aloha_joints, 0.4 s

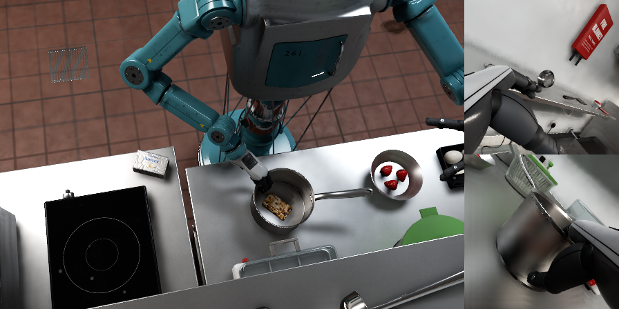R joints -2 44 -43 116 1 -29 33, 353 -139 44, 27 18 -94, 79 51 33, 15, tips 15 37 124, 21 73 125, 4 60 125. L joints 63 29 -15 98 87 -64 62, 507 103 617, -12 -98 -16, -98 14 -14, 96, tips 15 12 123, 21 -106 124, 4 -106 125. Torso joints 494. Camera 761 -445 1461, -34 16 -93, 20 97 9
[1.108, 0.499, -0.262, 1.706, 1.517, -1.114, 1.077, 1.00, 0.015, 0.012, 0.123, 0.021, -0.106, 0.124, 0.004, -0.106, 0.125, -0.039, 0.762, -0.744, 2.016, 0.015, -0.502, 0.576, 0.15, 0.015, 0.037, 0.124, 0.021, 0.073, 0.125, 0.004, 0.060, 0.125, 0.494]

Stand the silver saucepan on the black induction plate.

[1.108, 0.499, -0.263, 1.707, 1.516, -1.114, 1.078, 1.00, 0.015, 0.012, 0.123, 0.021, -0.106, 0.124, 0.004, -0.106, 0.125, -0.043, 0.762, -0.741, 2.015, 0.011, -0.498, 0.576, 0.07, 0.016, 0.046, 0.122, 0.021, 0.068, 0.125, 0.004, 0.058, 0.125, 0.494]
